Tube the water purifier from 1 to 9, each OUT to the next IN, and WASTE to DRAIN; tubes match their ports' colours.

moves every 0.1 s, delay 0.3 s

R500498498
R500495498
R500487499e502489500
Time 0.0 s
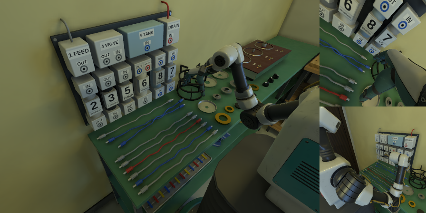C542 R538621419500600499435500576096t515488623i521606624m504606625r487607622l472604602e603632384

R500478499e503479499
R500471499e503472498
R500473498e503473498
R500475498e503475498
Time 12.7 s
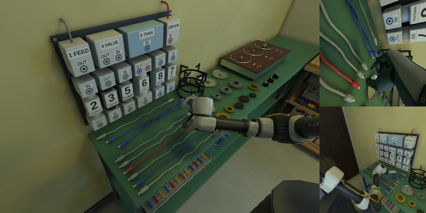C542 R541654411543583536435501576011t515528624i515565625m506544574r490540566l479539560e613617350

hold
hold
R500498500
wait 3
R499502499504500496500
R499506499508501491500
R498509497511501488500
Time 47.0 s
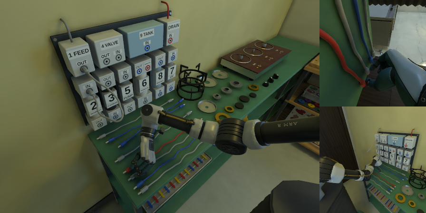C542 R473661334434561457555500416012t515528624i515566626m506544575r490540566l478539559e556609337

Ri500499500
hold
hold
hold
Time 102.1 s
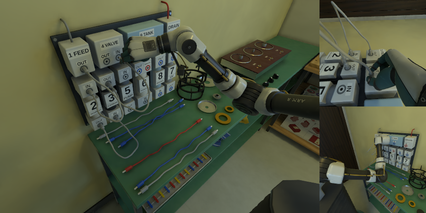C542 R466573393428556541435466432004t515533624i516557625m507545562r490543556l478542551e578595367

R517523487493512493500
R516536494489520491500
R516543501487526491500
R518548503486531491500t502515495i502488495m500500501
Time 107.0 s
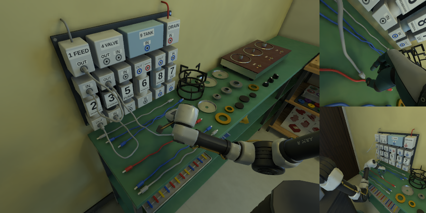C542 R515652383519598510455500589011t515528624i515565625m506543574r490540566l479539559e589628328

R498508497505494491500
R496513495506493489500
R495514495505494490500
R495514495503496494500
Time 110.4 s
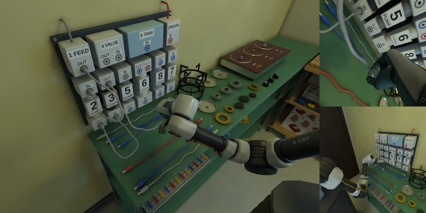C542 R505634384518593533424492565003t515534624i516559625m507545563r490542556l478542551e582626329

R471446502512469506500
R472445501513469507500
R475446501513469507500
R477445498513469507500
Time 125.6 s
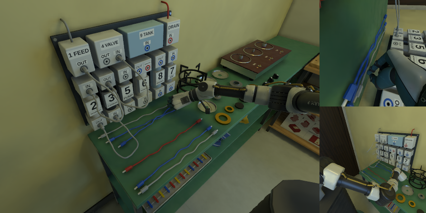C542 R513659431450562561423500436000t510542621i521550625m506544567r490542560l478540555e611596370

R490500513500499500500i503507502m500500505
R487502515t502497501i501502500
R488504514t502499501
R492508508t502500501i499499500
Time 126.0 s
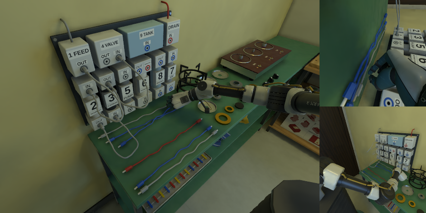C542 R511659434449561561423500436000t511536622i519553626m506544574r490541566l479539560e607597369

R497509501t503507497i501490496m500500499r500500499l500500499
R503506495t504524489i504473486m500500497r500500497l500500497
R506501491t506536479i507463474
R509499490t507534481i507466475m500500497r500500497l501500497
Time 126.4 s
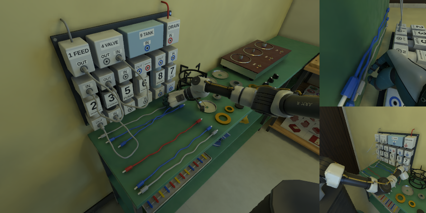C542 R507663438449562560424500435000t513537623i519551625m506544574r490541566l479539560e595599368

R509497490t509532482i508468476m500500497r500500497l501501497
R505494493t509518491i503488491m500500497r500500497
R501489497t509516492i502491493m500500497r500500497l500500498
R499484499r500500497l500500498
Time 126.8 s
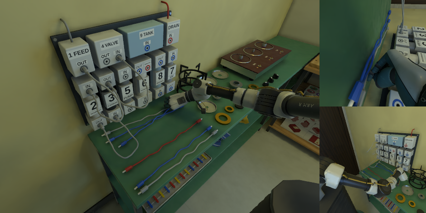C542 R510664435449562560424500435000t510555614i521528612m506544571r490541563l479539556e599600368

R500482499i502489490m500500497l500500498
R500486498i503489491r500501497l500501498
Rt507513492i503490492m500500497
Rt505506496i502496497r500501497l500501498
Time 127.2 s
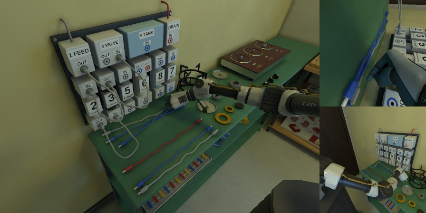C542 R510659435449562560424500435000t511557614i521528613m506546569r490540559l479540553e605598369

Rt504498501i500505504m500500497l500501498
Rt503490505i499512508r499501498
Rt502484507i498517510m500500497r499501498l500501498
Rt502478508i499522511m500500497
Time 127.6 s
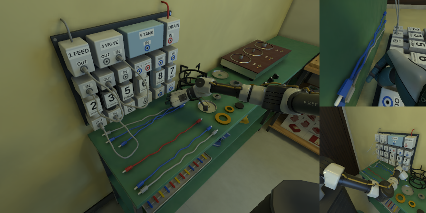C542 R510658435449562560424500435000t512559613i522526612m506547568r490542556l478541551e606597370

Rm501499498r500501501l500500501
Ri500512505m501498500r500500503l501499503
Rt501491503m500498502l501499502
R500498498497502498500t504493502i501508503m500498503r500498502l500499501
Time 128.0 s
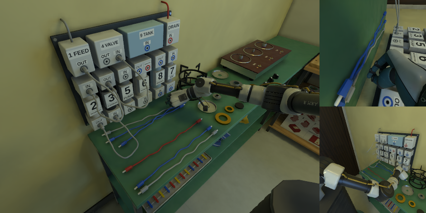C542 R510658435449562560424500435000t510546619i520540621m506547564r490542554l478542549e606597370

R500498496493504494500t502494502i499509502m500499505r500497503l501498503
R500496496492507492500t502492501i498514501m500499507r500499505l501498505
R500492496492510491500t501493501i497514500m500500506r500500505
R501489497493512491500t501496501m500500505r500500503
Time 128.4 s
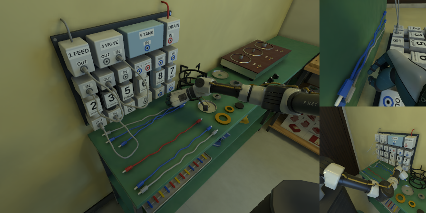C542 R511658434451564559423500437000t512534622i520552626m506544566r490541557l478541552e606597370

R501486497494514492500i498504500r500500502l500500502
R502487496495516493500r500500502
R503489495496518494500t501501500r500500502l500500502
R505493495497520495500i499499499r500500502l500500502
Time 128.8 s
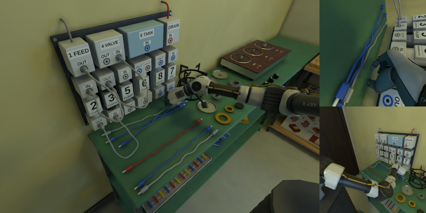C542 R511655434468576557415504448013t514527624i517566626m507543574r490540563l479539556e605598369

R508497494497523495500r500500502
R510500493498527496500
R512501493499530497500
R512501494501533498500
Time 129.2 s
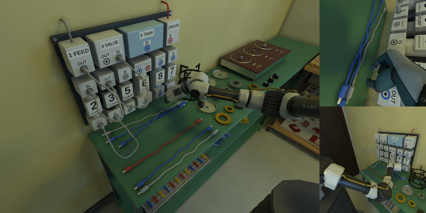C542 R514653432493581558404510475012t514527624i516566625m507543574r490540565l478539559e605602366

R511499497502536500500
R506491502504536503500
R500482510505536506500
R493481518504532507500
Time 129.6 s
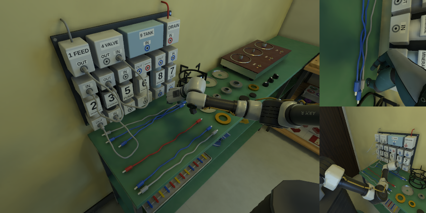C542 R519654430518581555402513512012t514528624i515566625m507544575r490540566l478539559e604608361

R488487525503526508500
R489500522502517506500
R495515512501508503500
R500518502
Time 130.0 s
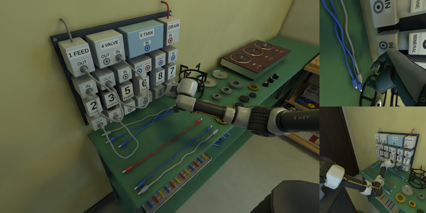C542 R519648436536582545420502560012t514528624i515566625m507544575r490540566l478539559e587611355

R501509500
hold
Rm499501501
hold
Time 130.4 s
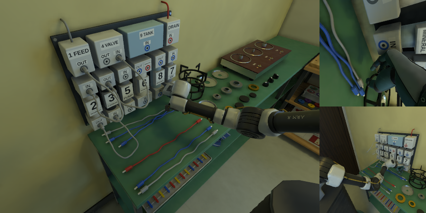C542 R517654439537583543424500565012t514528624i515566625m507543574r490540566l478539559e581611353

R501500500500501499500
R503502500503504496500
R505506501507508492500
R506508502509510489500m500501501
R507508501510511488500
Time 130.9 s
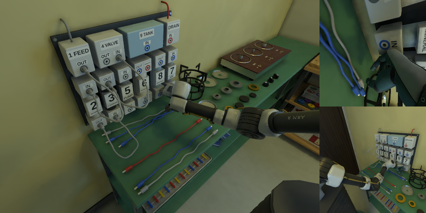C542 R518654439538582543425500566012t515528624i515566625m506543574r490540566l478539559e581611353

R507507501510511489500m501500500
R507507500509509490500m500500499
R505508499506506494500
R503508499503503497500
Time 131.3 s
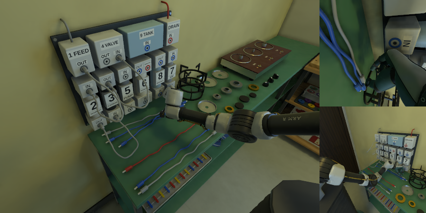C542 R521658441557568546437501577013t515528624i515566625m506544575r490540566l478539559e569610348

R502504499
R501500499
hold
hold
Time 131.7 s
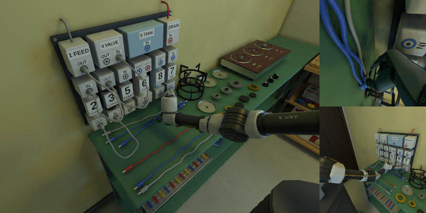C542 R522661441564562546441500581013t515528624i515566625m506544574r490540566l478539559e562607347

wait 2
R502498498
hold
R502497499
R502497499
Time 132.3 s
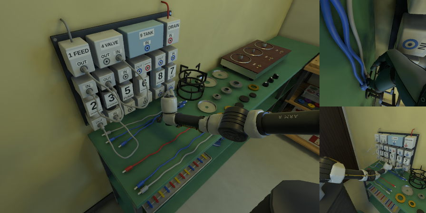C542 R522661441564562546441500581013t515528624i515566625m506544574r490540566l478539559e562606347

hold
hold
R502497497t501495500i500505500
R503497495
hold
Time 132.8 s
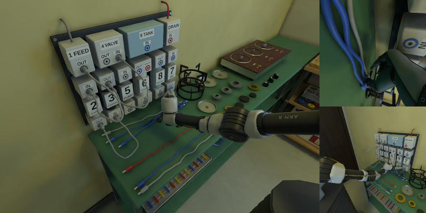C542 R522662441564562546441500581012t515528624i515566625m506544574r490540566l478539559e562606347

R503499497
R503499495t500498501
R505499493
R505499492
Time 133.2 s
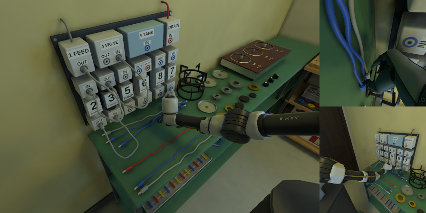C542 R523661440564562546441500581019t515523624i516571625m506544574r490540566l478539559e564608347

R505498494
R504496496t502499500
R502493497
R501493498t501500500
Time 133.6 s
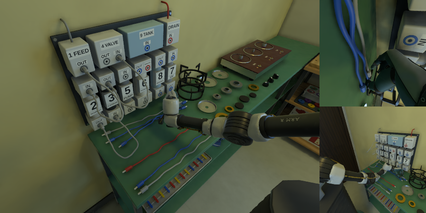C542 R524662438564562546441500581020t514522625i516571625m506544574r490540566l478539559e568611346

Rt499501500
Rt499501500
hold
hold
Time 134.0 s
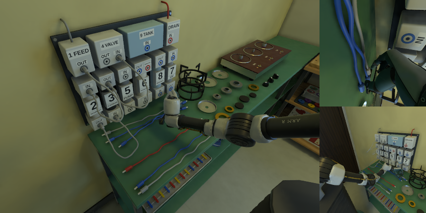C542 R525661437564562546441500581021t516522625i516571625m506544574r490540566l478539559e569612346

R500495500t500506500i499496500
R499493502
R497495504i500496500
R497501505t501505499i501496499
R498505503t501514496i502487496m500500498r500500498l501500498
